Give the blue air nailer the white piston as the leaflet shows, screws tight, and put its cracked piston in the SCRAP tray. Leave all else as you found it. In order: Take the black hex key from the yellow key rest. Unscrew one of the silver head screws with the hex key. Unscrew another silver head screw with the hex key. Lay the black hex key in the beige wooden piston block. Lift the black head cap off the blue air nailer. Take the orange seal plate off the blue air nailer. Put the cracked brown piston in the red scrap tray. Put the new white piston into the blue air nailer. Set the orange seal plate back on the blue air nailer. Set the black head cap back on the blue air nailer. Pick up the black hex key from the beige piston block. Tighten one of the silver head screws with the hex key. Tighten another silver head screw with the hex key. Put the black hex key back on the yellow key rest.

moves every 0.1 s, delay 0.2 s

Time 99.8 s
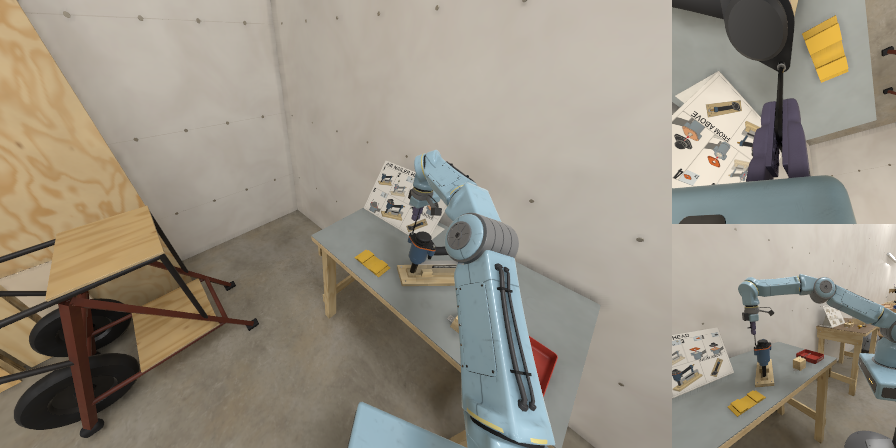C538 R572621414500600500403500476004e570574332

R502500501500551500500
R503500500500551500500
R502500499500551499500
R502500499500550499500
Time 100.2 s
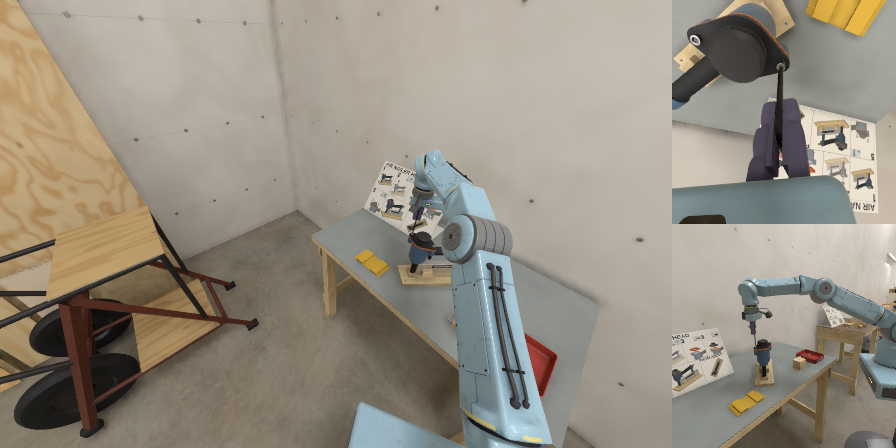C538 R573621414500600500409500542004e569574332

R502500499500550500500
R503500499500550500500
R502500498500551500500e501496498
R500500497500550500500
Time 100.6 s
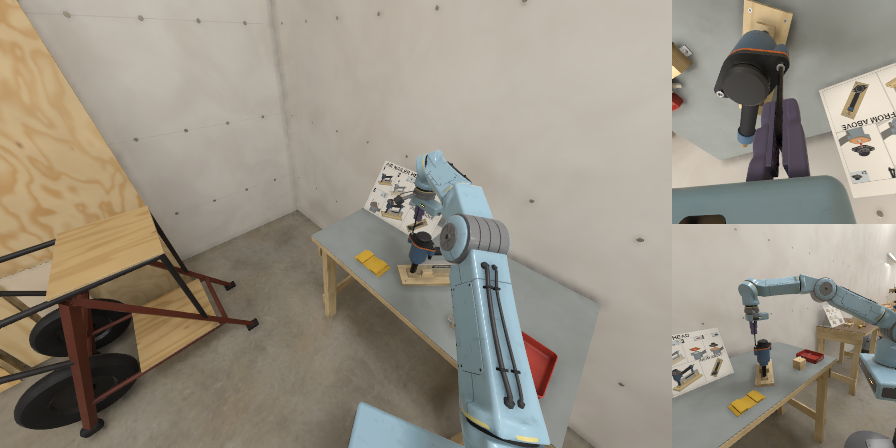C538 R574621413500600500463500593004e568573332

R501500497500551500500
R500499498500551499500
R500500498500550499500
R500500498500550500500
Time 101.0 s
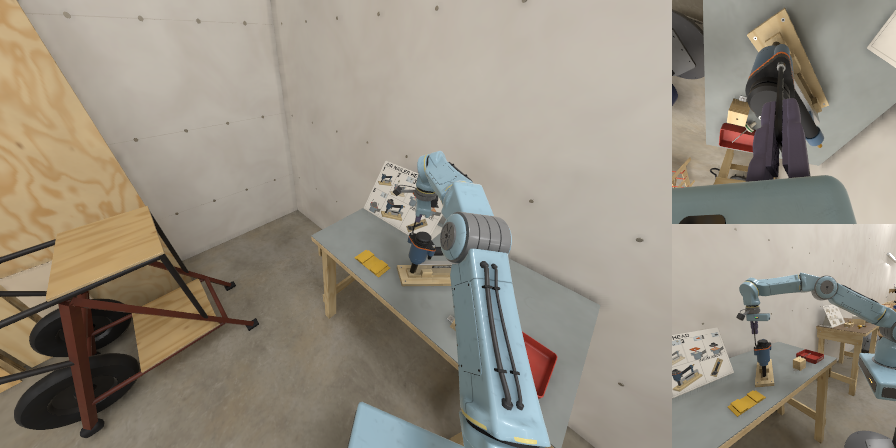C538 R574621412500600500546500589004e566571331

R499500498501550500500
R499500498500550499500
R498499498500550499500
R498499499501543500500
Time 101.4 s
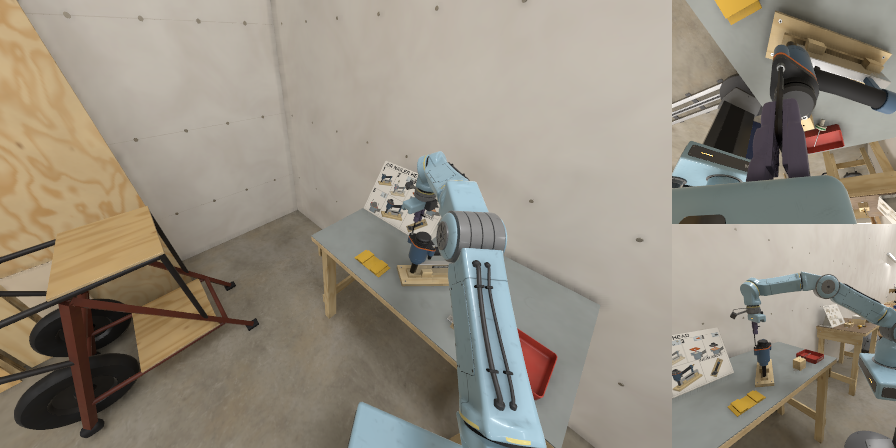C538 R574621412500600500591500541004e564570331

R499500499501528500500
R500501499500514500500
R500502500
R500503500500501500500
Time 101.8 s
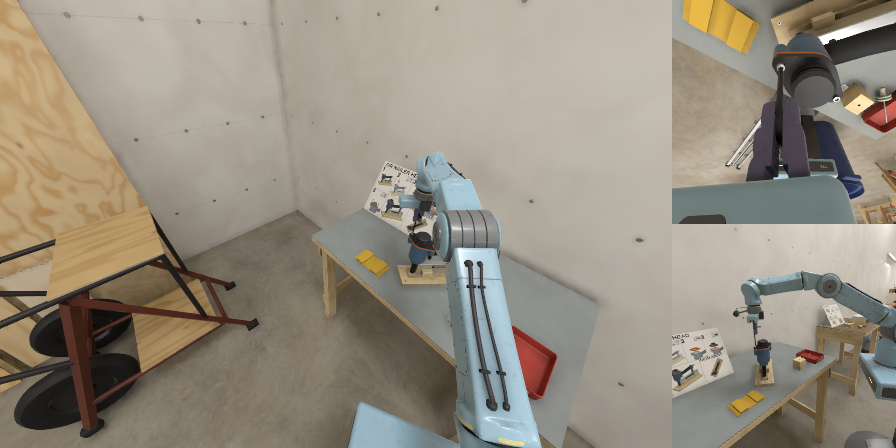C538 R573621411500600501599500489004e561568330

R500504500e504501500
R500504500
R500502500500500500500
hold
